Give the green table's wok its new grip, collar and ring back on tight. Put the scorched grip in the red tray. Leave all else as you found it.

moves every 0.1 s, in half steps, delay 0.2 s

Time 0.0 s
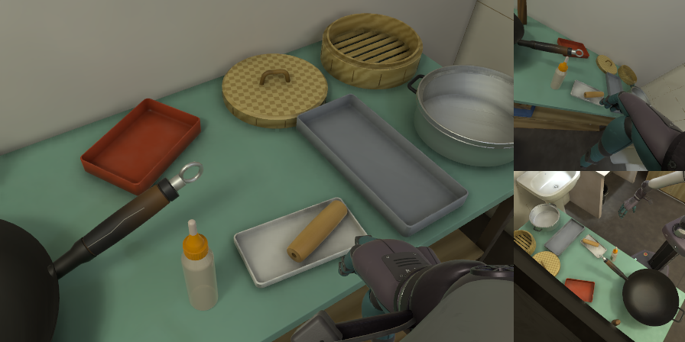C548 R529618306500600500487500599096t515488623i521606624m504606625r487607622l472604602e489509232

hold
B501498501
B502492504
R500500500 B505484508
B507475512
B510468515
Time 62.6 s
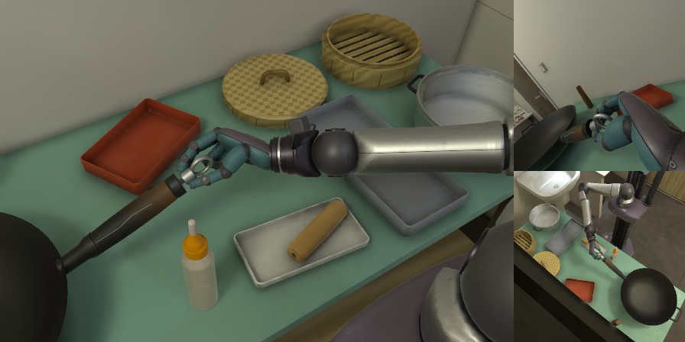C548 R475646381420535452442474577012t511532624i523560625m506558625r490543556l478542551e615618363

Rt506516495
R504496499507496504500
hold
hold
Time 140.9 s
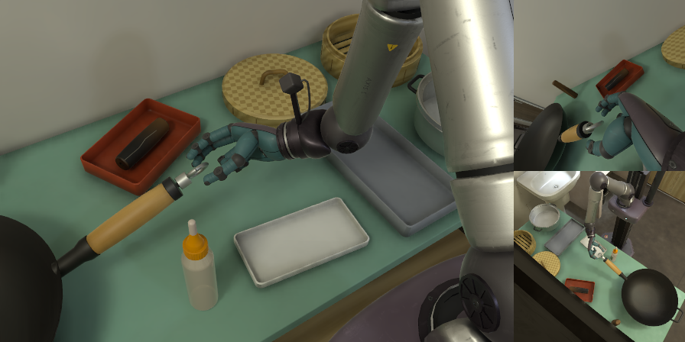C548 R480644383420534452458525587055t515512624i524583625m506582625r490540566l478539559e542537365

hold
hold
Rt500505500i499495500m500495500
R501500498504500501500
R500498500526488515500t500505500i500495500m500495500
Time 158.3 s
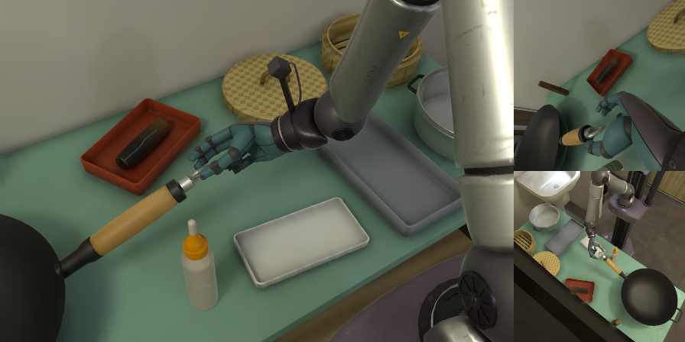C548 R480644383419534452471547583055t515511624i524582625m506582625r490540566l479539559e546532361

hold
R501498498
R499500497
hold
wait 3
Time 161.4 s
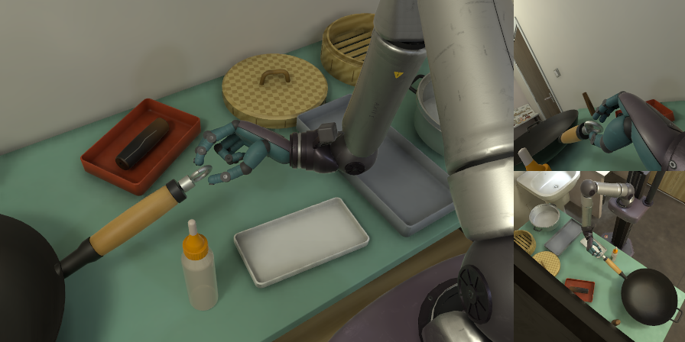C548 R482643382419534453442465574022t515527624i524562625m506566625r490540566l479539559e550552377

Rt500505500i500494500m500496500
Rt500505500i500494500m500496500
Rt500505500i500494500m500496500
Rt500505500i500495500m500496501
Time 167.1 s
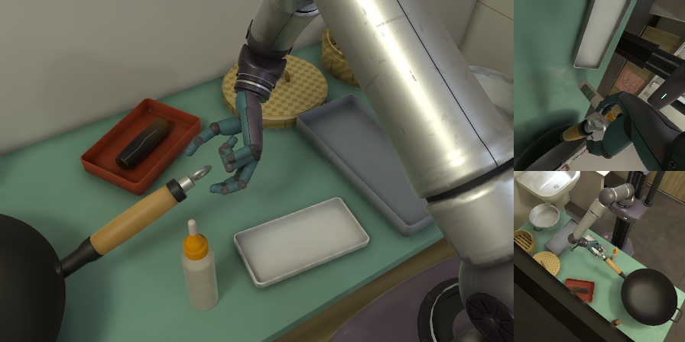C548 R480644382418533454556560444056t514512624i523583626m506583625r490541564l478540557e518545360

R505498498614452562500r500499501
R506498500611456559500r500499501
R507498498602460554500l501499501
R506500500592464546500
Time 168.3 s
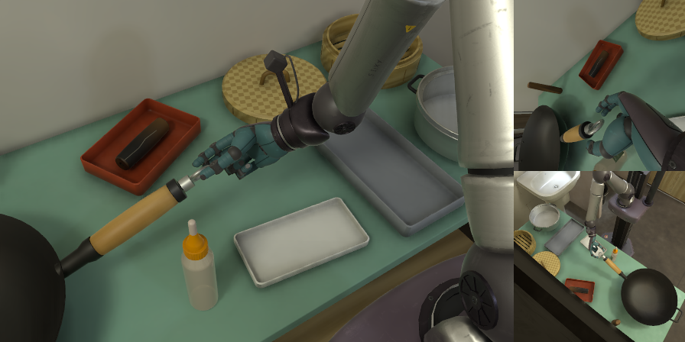C548 R481644381419533452475553581055t514511624i523582626m506582625r490540566l479539560e546530360

hold
hold
hold
hold
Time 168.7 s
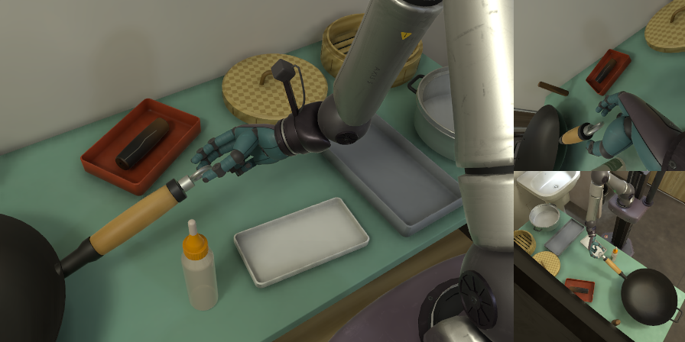C548 R481644382418534453472547584055t514511624i523582626m506582625r490540566l479539560e546531361

hold
hold
hold
R501500498
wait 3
R501498498498500499500t501505500i500495500m500495500
R501498498502498501500
R503498499523490512500t500505500i500495500m500495500
R503498499548478527500t500504500i500495500m500495500
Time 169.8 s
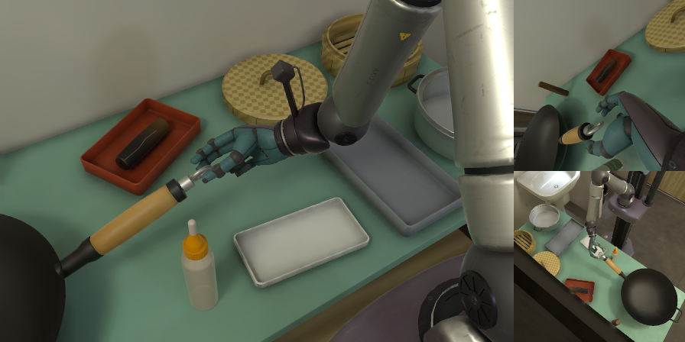C548 R480644382418534453472547584053t515512624i523581626m506581625r490540566l479539560e546532362

R506500500569472540500t500504500i500495500m500495500
R506500500579468546500t500504500i500495500m500495500
R506498500584466550500t500504500i500495500m500495500
R506498500582466549500t500504500i500494500m500495500
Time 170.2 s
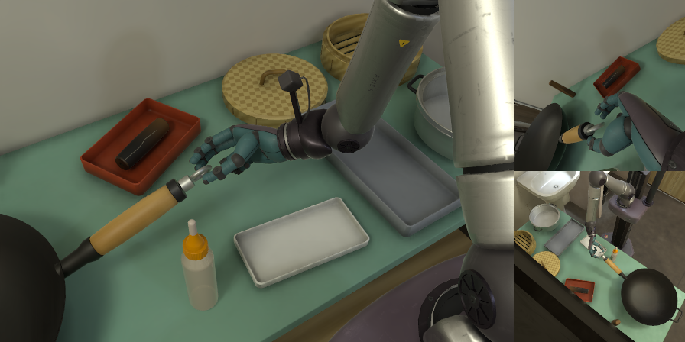C548 R480644381419534452460527587040t515518624i523574626m506574625r490540566l479539560e547536366

R506498500572470544500t500504500i500494500m500495500
R507498498558476535500t500504500i500494500m500495500
R507498498538484524500t500505500i500494500m500495500
R505498498523492514500t500505500i500494500m500495500
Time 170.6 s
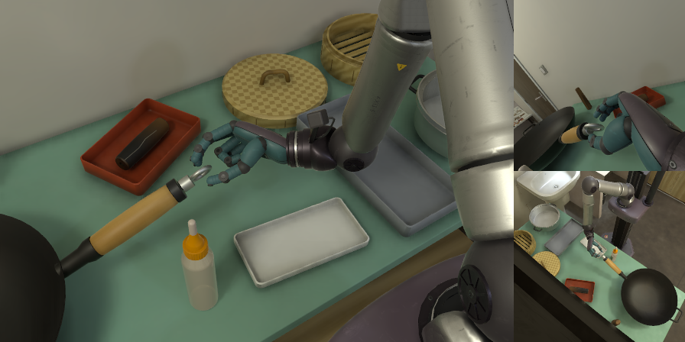C548 R481644382419534452443473577028t515523624i523566626m506567625r490540566l479539560e551552377

Rt500505500i500494500m500495500
R501498498t500505500i500494500m500495500
Rt500505500i500494500m500495500
Rt500505500i500494500m500494500
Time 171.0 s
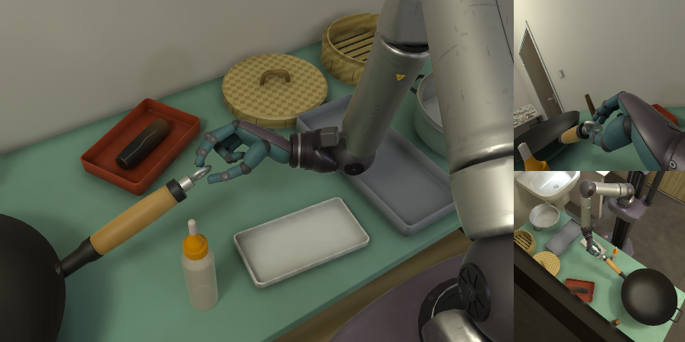C548 R482644382419534453442458570017t515528625i523560626m506562626r490540566l479539560e552555378

Rt500505500i500494500m500494500
Rt500505500m500494500
Rt499505500i500498499
Rt500501499i500497499m500499499
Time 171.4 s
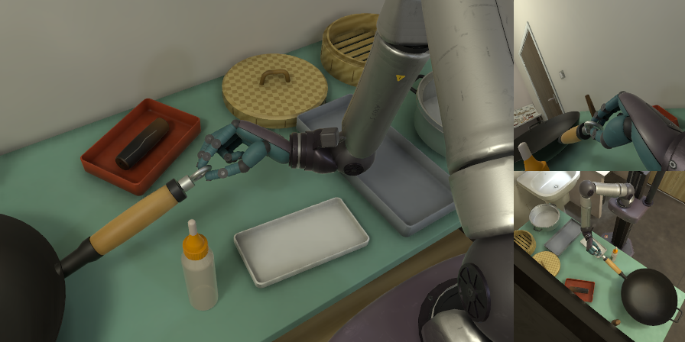C548 R482643382419534453442458570004t516534625i524553626m506555626r490540566l479539560e552555378

Rt501511496i498492497m500495496r500500499l500500499
R501500498498500499500t502521491i497487495m499490494r500500497l500500497
R503500499487504494500t503528487i495485493m499487492l501500497
R502500501475510485500m499488493r500500497
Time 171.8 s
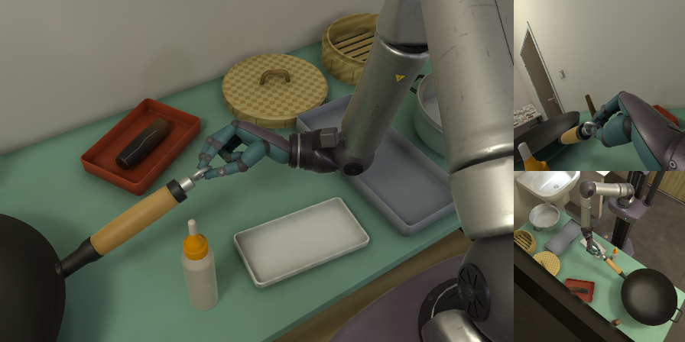C548 R481644382419534453442458570000t515538624i524550625m506552625r490540565l479539558e552555378

R504498501458518475500t503526488i494488494r500500497l501501497
R502498501444524466500i494490496r500500497e483438463
R503500499435526461500r500500497l500500498
R503500499431528460500i495488495r500500497l500500498
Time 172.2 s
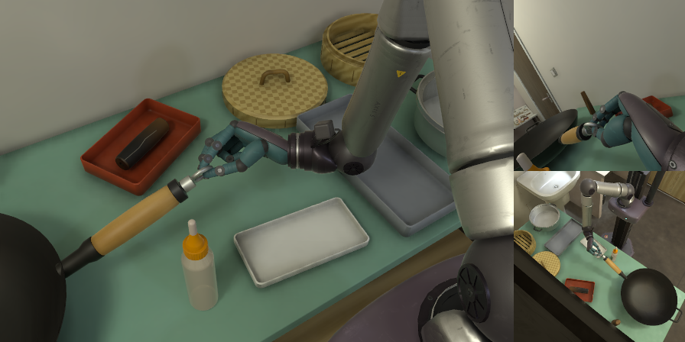C548 R481644382419534453444473578000t515538624i525547624m505551624r490540562l479539555e551552377

R503500499430530459500
R503498499430530459500
R503498499430530459500t506527488m500488494r500501498l500501499
R503498499430528459500
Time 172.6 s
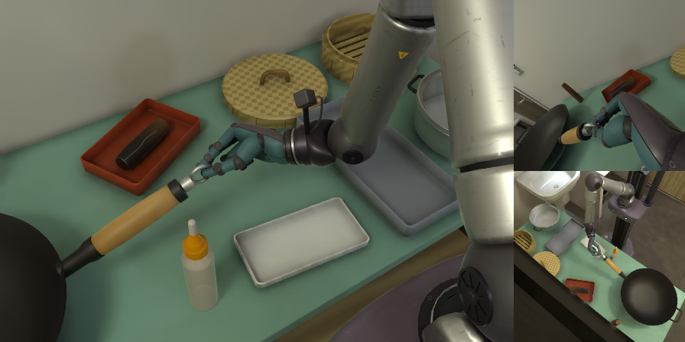C548 R481644382419534453458521588000t513538623i526546624m505551624r491540559l479540553e548538368

R503498499430528459500
R502496501430530459500t508527488i494490495r499501499l500501499
R502496501430530459500e463462447
R502496501430530457500t508519492i496492496m500491495r499501499l500501499
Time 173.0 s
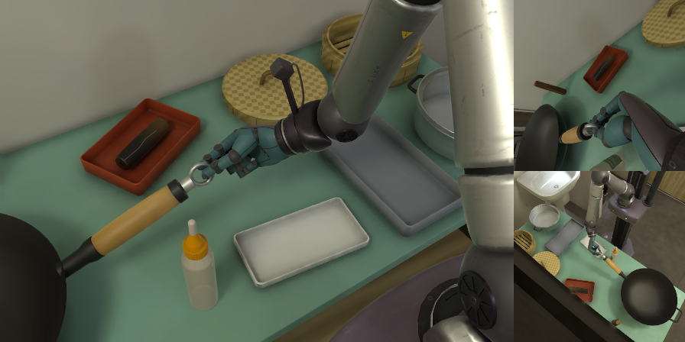C548 R481645382419533452477556579000t513538623i525546624m506551625r491541557l479541552e546531361

R504498501428530456500t508518493i497489495m500491495r500502499
R504500501428530456500t508520491i497487494m499490494
R504500501428530456500t508521491i496487494m498489494
R504500501428530456500t508522490i498486493
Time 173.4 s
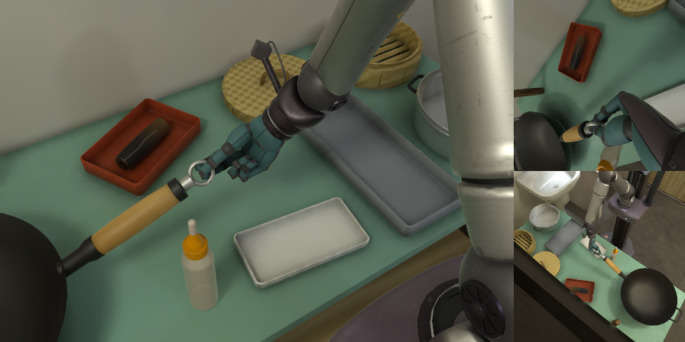C548 R481644381419533452506587550000t514542622i521549625m507550624r490543556l478542551e537526352

R506500500428530456500t508523490m498489494
R504500499428530456500t504523490i497486494
R505500498428530456500
R505498498428530456500t504523489m497488493
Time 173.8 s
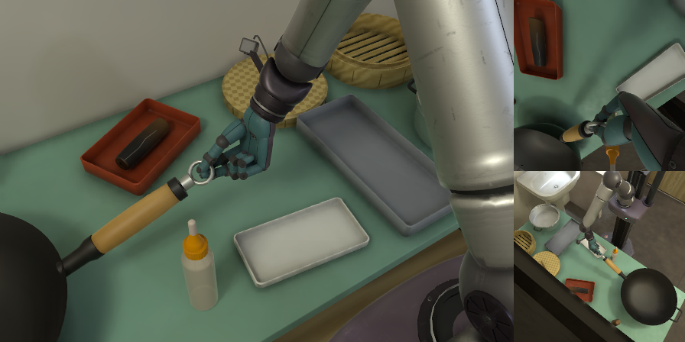C548 R480644382419533452529594516000t514542623i521548625m508550624r490543556l478542551e530527350

R505498498428530458500
R505498498428530458500t505524489i495486493m497487493e462560536
R503496499430530459500t506524489
R503496499430530459500
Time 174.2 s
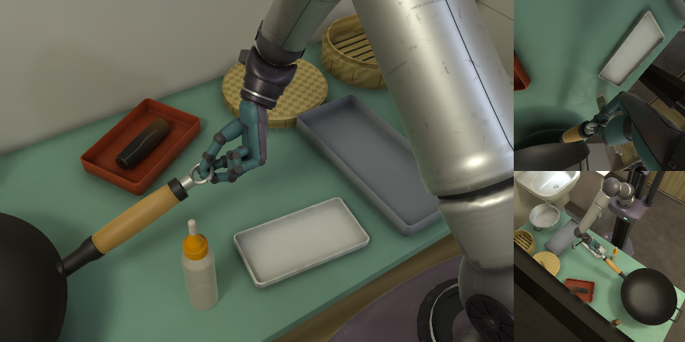C548 R481645381419534453549583475000t513543623i524548625m506550625r490543556l478542551e522534353

R503496499430530459500i495486493
R504498499429530461500t504523489
R503496499436526465500
R503496499447520471500
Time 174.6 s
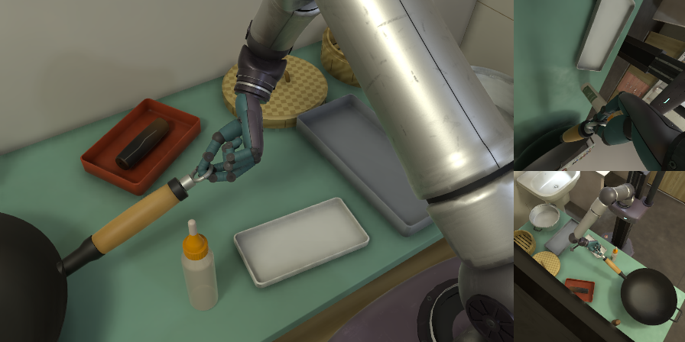C548 R480644381419535453558550435000t514543623i523548625m509551625r490543556l478542551e518546361

R503496499466514482500
hold
hold
hold
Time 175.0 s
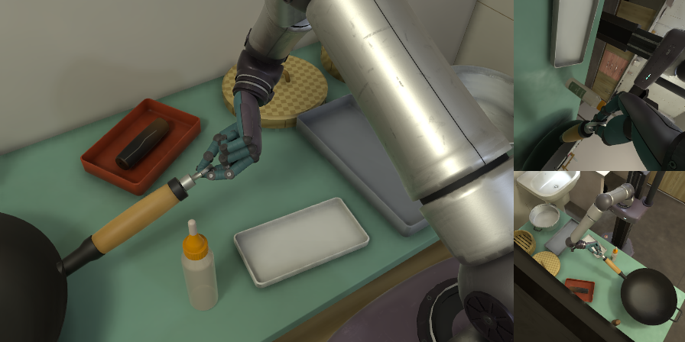C548 R480644381419534453556527422000t514543623i523548625m509551625r490543556l478542551e517553365

R503496499498500499500
hold
hold
hold
hold
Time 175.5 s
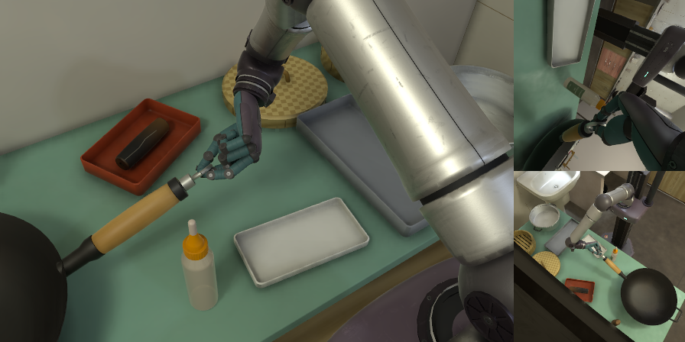C548 R480644381419534453556524421000t514543623i523548625m509551625r490543556l478542551e518553366

hold
R504496499
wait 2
R504496499520492511500t502512496i498492497m498493497
R504496499539484522500t500501500i500499500m500499500
R503494499555478531500t500498500i500502500m500502500
R503494499559476533500t500496499i500504500m500504499
R503496499548480527500t500490500i499511499m501513499r500499502l500499501
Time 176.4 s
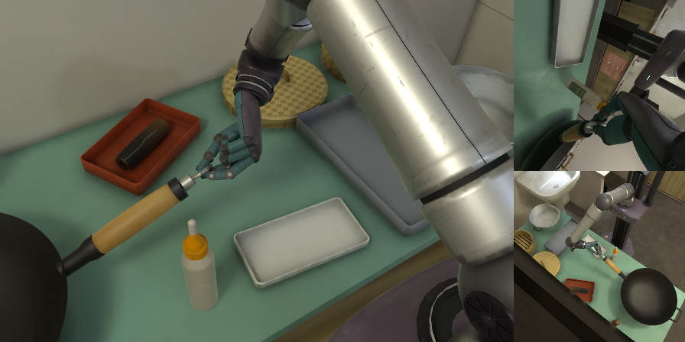C548 R481644381418534453557533425000t514542623i524549625m509551626r490543556l478542551e518551364

R503496499533484520500t500476501i501529499m500525499r500497503l501497503
R503500499521490512500t500472501i500532498m498529499r500499505l501498505
R503500499516492508500t500481501i500522499m498518500r500499504
R502500501518494510500i499508500m498507500l500500502e496486486
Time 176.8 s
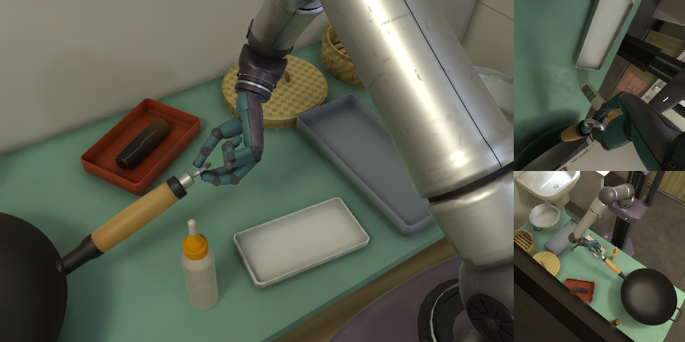C548 R481644381418534453557561445029t514525624i524568626m510571625r490541558l479540553e519542359

R503498499523492512500t501498500r500500502l500500503
R503498499535486521500m499499501r500500502
R503498499550480528500i500499500m499499500r500500502l500500503
R503498499572470542500r500500502
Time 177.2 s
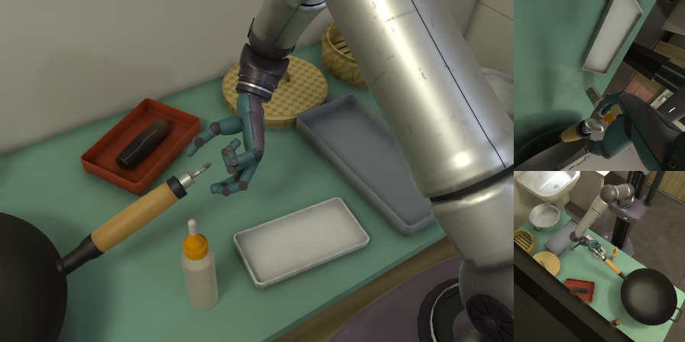C548 R480644381418534453555570454056t515512624i524583625m507583625r490541562l478539557e519539356

R503498499590462552500r500500502
R504498499601458558500r500500502
R505498498601458556500
R506498500596462552500r500499501
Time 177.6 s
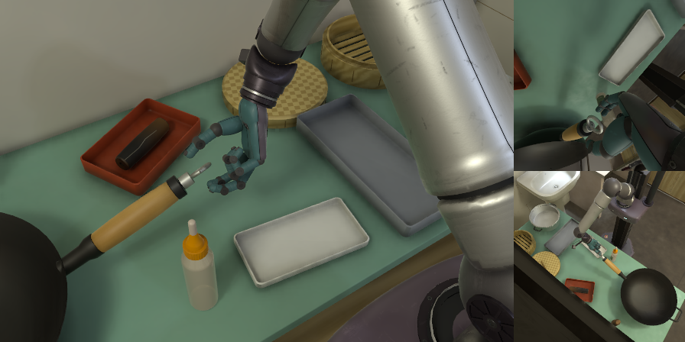C548 R480644381418533453544589486055t515512624i524582625m506582625r490541564l478539559e523532352

R506500500588466545500
R506500500581468542500
R505500498576470539500
R505500498573470540500
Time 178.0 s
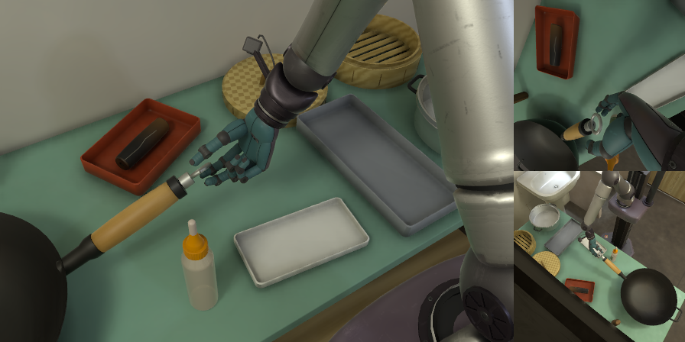C548 R480644382418532453509589545055t515512624i524582625m506582625r490540566l478539559e539525352

R503500497573470540500
R506498500573472540500e536540548
R509498503564476535500
R513496506557480530500
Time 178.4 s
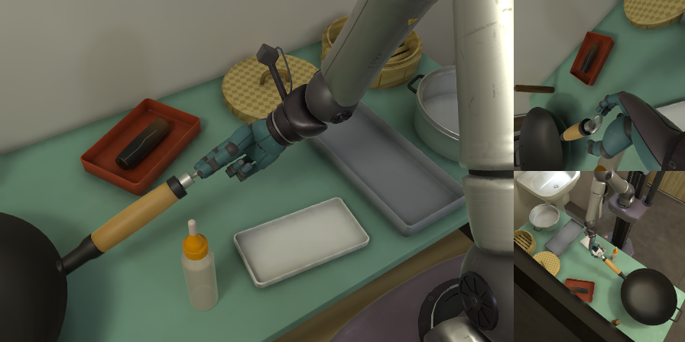C548 R480644381419533452485568572055t515512624i524582625m506582625r490540566l478539559e547528358

R516496508550482528500
R517496506542484525500
R513496505
R508496503516494510500
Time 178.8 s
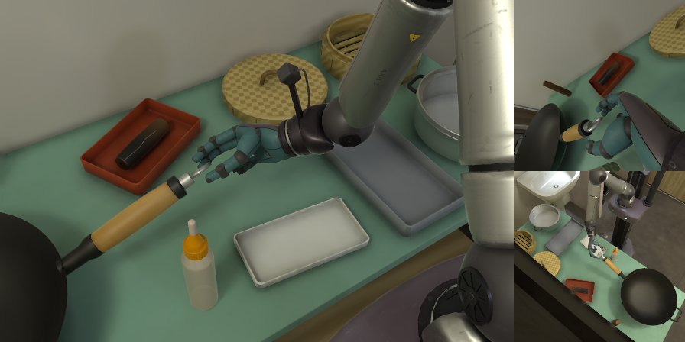C548 R482644382419534453464534587055t515512624i524582625m506582625r490540566l478539559e551535366

hold
hold
R501500498
hold
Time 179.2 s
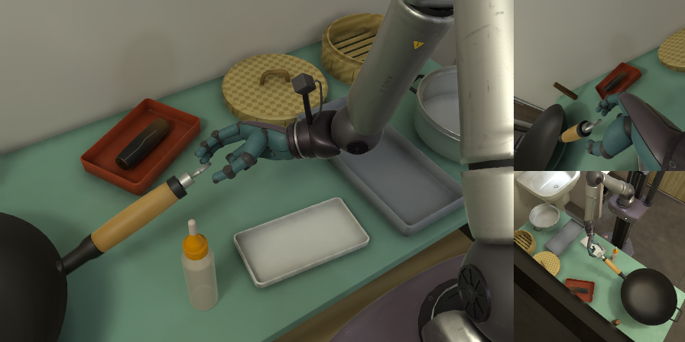C548 R483643383419534453459524588055t515512624i524582625m506582625r490540566l478539559e552537367

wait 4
R501500498
R499500497
hold
hold
hold
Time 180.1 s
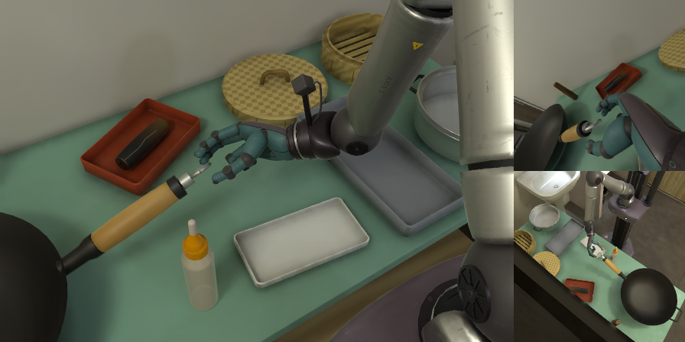C548 R483643383419534453459524588055t515512624i524582625m506582625r490540566l478539559e552537367

R503500497498500499500t500503500i500498500m500498500
R503500499502498501500t500505500i500495500m500495500
R503498499528488516500t500505500i500495500
R500498500560474535500t500504500i500495500m500495500
R500498500586464551500t500504500i500495500m500496500
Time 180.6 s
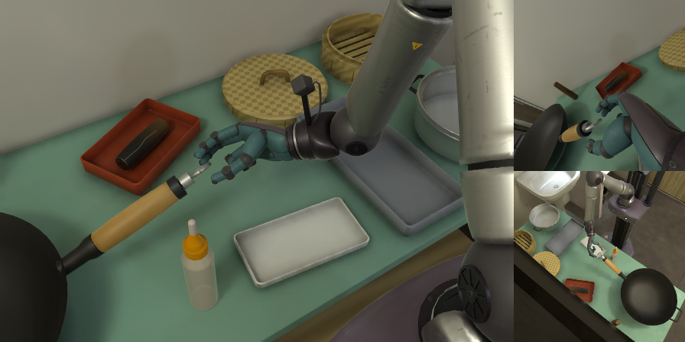C548 R483644383419534453458523588049t515515624i524579625m506579625r490540566l478539559e553538368

R501500503595462556500t500504500i500495500m500496500
R501498504584466550500t500504500i500496500m500496500
R498498506565472539500t500504500i500496500m500496500
R499498504542482525500t500504500i500496500m500496500
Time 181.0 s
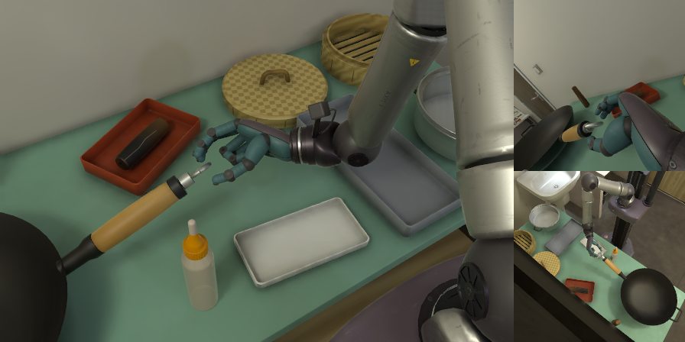C548 R483643383419534452444482581040t515519624i524573625m506574625r490540566l478539559e555548375

R499498502523490514500t500504500i500496500m500496500
Rt499504500i500496500m500496500
R501498498503498503500t499504500i500496500m500496500
Rt500504500i500496500m500496500
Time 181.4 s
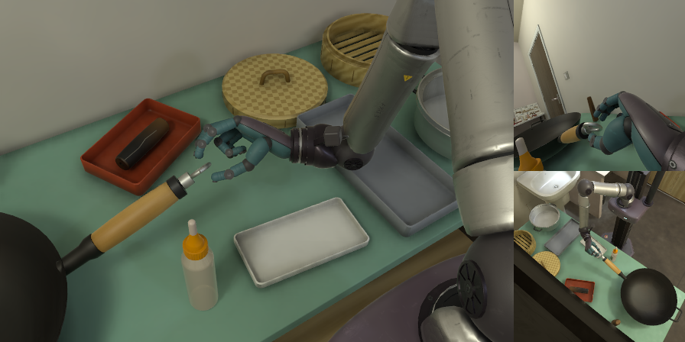C548 R482643384419535452441451564030t516523624i524568625m506569625r490540566l478539559e557557380

Rt500504500i500496500m500496500
Rt500504500i500496500m500496500
Rt500504500i500495500m500496500
Rt500504500i500495500m500496500
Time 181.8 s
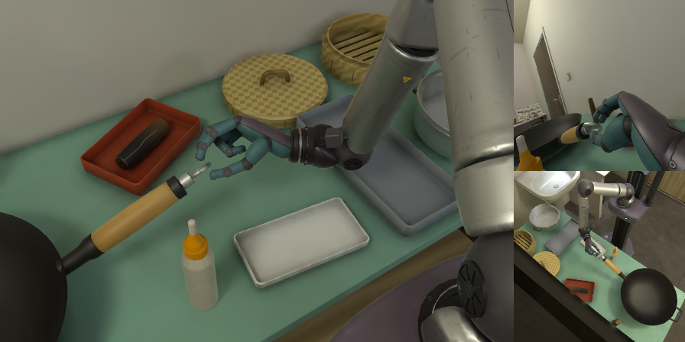C548 R482643384419534452441449563020t515528624i524563625m506564625r490540566l478539559e557558380

Rt500504500i500495500m500496500
Rt500504500i500495500m500496500
Rt500504500i500495500m500496500
Rt500505500i500495500m500495500
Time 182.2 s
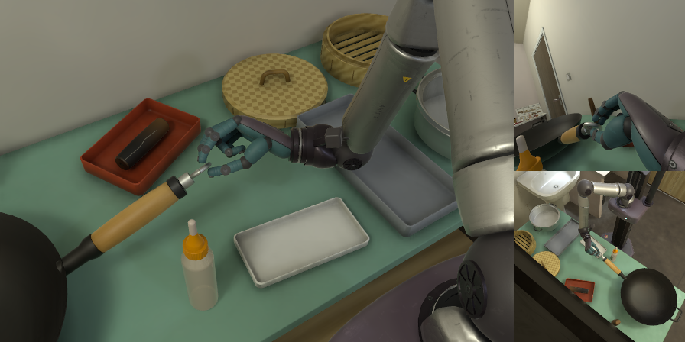C548 R482643384419534452441449563010t515533624i524558625m506559625r490540566l478539559e557558380

R501498498498500499500t500501500m500499500
R501500498488504492500t501510497i499495498m500496498r500501499l501500499e491488495
R501500498475510485500t502521491i497491495m499491494r500500497l501500497
R501500498458518475500t503528487i497488494m499487493
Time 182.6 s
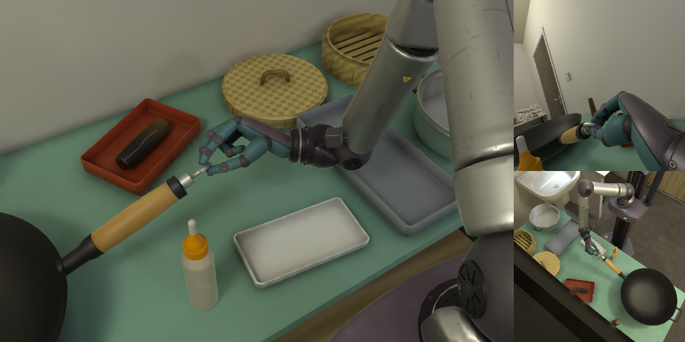C548 R482643384419534452441449563004t515535625i524553626m506556626r490540566l478539559e557558380

R500500500446524467500r500500497
R502500501437528461500i497487495r500500497l501500498
R502500501433528460500t504525489m499487494r500500497l501501498
R503500499431530460500r500500497l500501498
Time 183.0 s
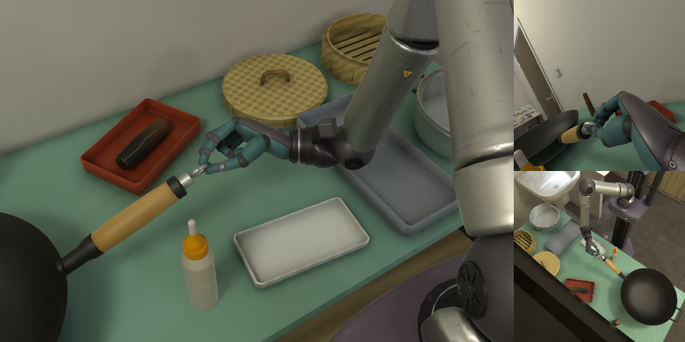C548 R482643384419534452442468575000t515538624i524552625m506555624r490540563l479539556e556552378

R503500499431528460500i497487494r500500497l500500498
R503500499431528460500l500500498
R503500499434528458500r500501498l500501498
R503500499434530458500
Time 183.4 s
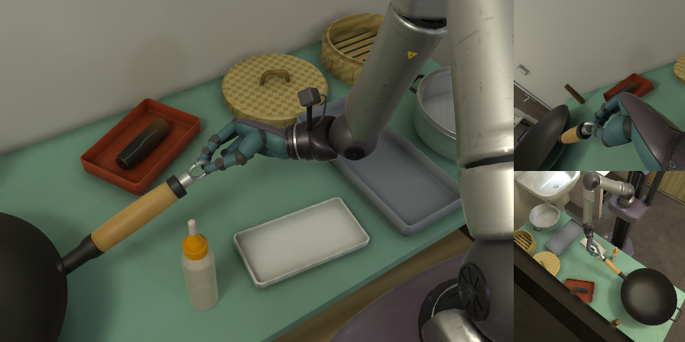C548 R482644384419534451454516587000t515538624i525552625m506555625r491540559l479540553e552539369

R503498499434530458500e467446442
R503498499431530460500r499501499l500501499
R503498499431530460500
R501498498431530460500
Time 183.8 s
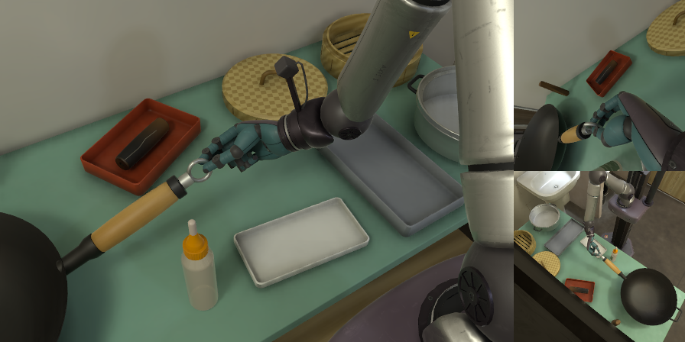C548 R482644384419534452475555580000t515538624i525551625m506555625r491541558l479541552e548530360

R502498501432530458500t505526488i495488494r500501499
R502500501432530458500
R503500499432530458500
R503500499430530459500e426512481
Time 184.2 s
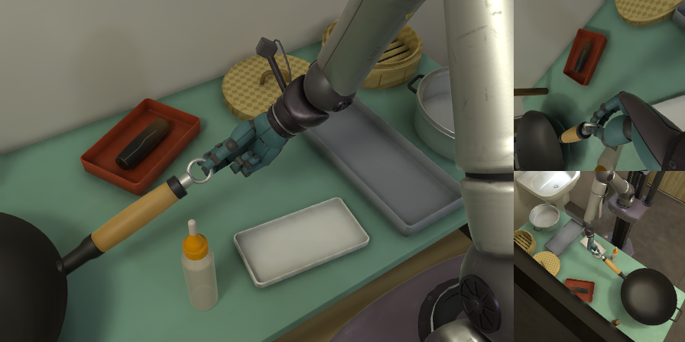C548 R482644384419534452501583556000t514539624i524551625m506555625r490542556l478542551e539526353

R504500499430530459500
R506498500430530459500t505523490i497487494r500501499
R506498500430528457500
R507498498430528457500
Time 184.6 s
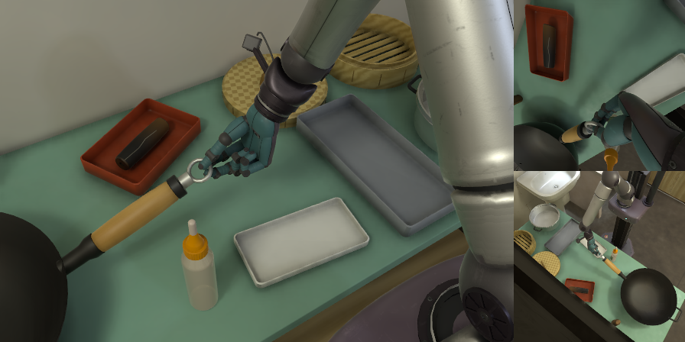C548 R481644383419533452524594526000t514541623i523551625m506554624r490542556l478542551e531527351

R505498498430528459500
R505498498430530459500i498486493
R505498498430530459500t504520490i498487495
R505498498431530460500t503517492i498489496m499492496
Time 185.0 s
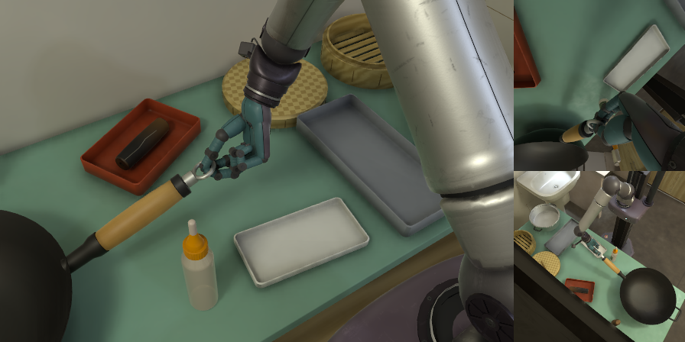C548 R481644383419534452546588486000t515545622i522551625m506552624r490543556l478542551e523533353

R503496499431528461500t504520491i497488495m499490495
R503496499431528461500
R503496499431528461500t503513495i498490496m500493497
R503496499431530461500t503512495
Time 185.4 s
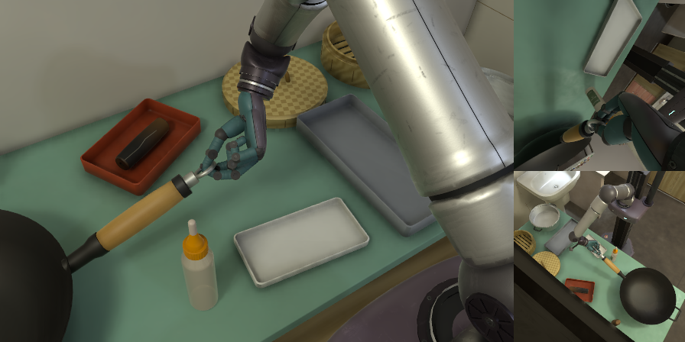C548 R481644383419535452558560445000t514545622i523551625m505552624r490543556l478542551e519545361

R501494496431528461500t503513495e517568550
R501494496438526466500t503514494e531560551
R501494498448520472500e539548545
R503496499466514482500
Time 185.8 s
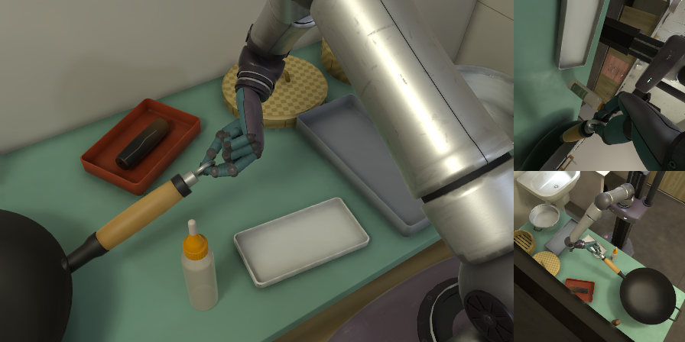C548 R481644383419535453557527422000t514544622i523550625m506552624r490543556l478542551e519553367

Rt504517492i497490495m500492496
Rt505520491i497488495m500491496
Rt505522489i497487494m499490495
hold
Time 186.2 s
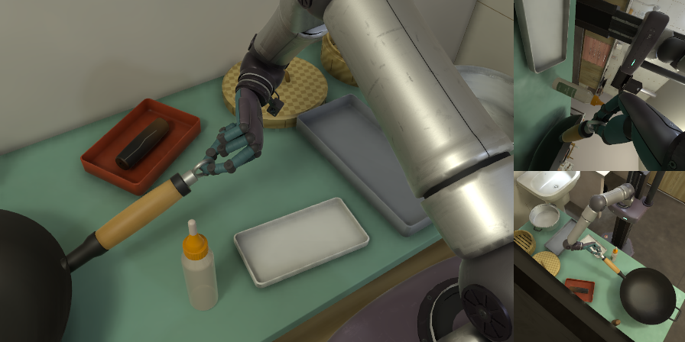C548 R481644383419534452551501414000t514545622i523550625m506552624r490543556l478542551e524559372

Rt504522489
R503496499500500500500t505521490i495491496m500493496
Rt505517493i495494498m500496499
R504496499503500503500t503512495i497496498m500497499
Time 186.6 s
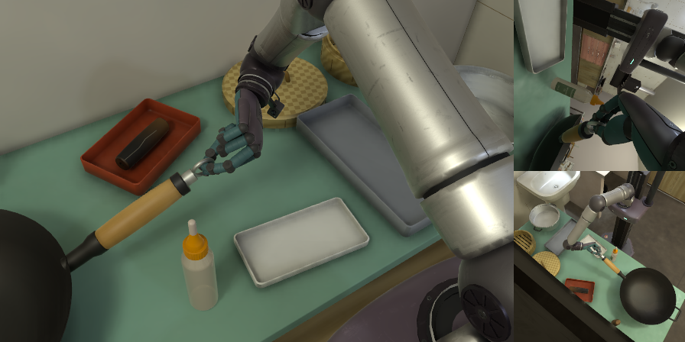C548 R481644383419534452551500414000t514543623i526548624m505550624r490543556l478542551e524560372

R503496499514496509500t500502499i500498499m499498499e515486501
R503496499525490515500t499498500i502499499m499500499e523474500
R503496499531488519500t499496500i502502499m500502499
R503496499531488519500t500494500i502505499m500506500r500500501
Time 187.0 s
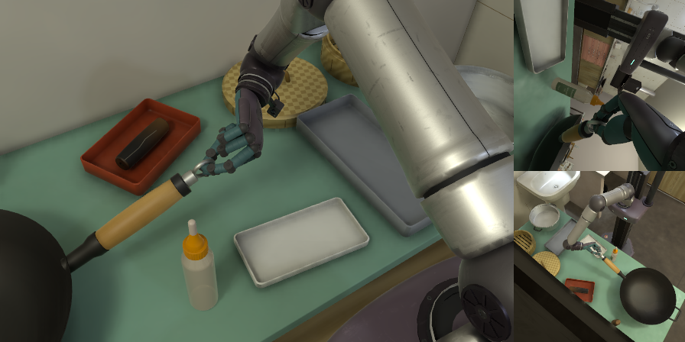C548 R481644383419534452552504415000t514543623i525550625m506551624r490543556l478542551e525558372

R503496499525490515500t500481501i502520500m500520501r500499502l500500503
R503496499516494510500t500472502i500531499m500536501r500498506l500499504
R503496499511494506500t501477501i496529497m499536499r500499504l501498506
R503498499511496506500i494523496m499527497r500499506l500499503
